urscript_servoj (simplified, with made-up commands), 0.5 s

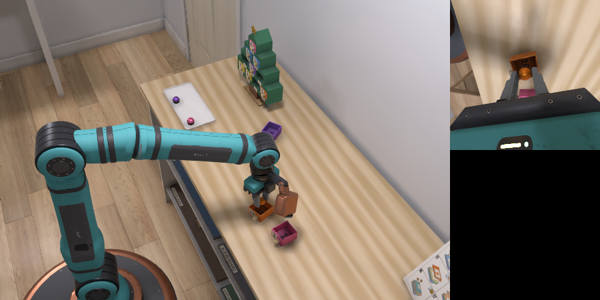R joints 28 -1 111 0 70 61, 560 -270 68, 0 0 -100, 100 1 0, 29. Base. Camera -168 -968 1322, 45 54 -71, 75 -67 -3
servoj([0.4948, -0.0207, 1.9347, -0.0032, 1.2236, 1.0656])
rq_move(188)
set_base([0.000, 0.000, 0.0000])

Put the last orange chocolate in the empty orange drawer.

servoj([0.4974, -0.0037, 1.9812, -0.0030, 1.1602, 1.0631])
rq_move(194)
set_base([0.000, 0.000, -0.0001])
